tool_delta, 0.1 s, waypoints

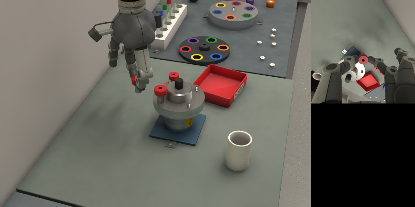R -57 561 843, 1 100 0, -38 0 92, 23, tips 0 -24 175, 30 97 176, 0 23 178, -30 99 175. Camera 711, -1 61 79, 100 2 0

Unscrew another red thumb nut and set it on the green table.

R508503526500501505486t500513496i500500500m500478492r500497501
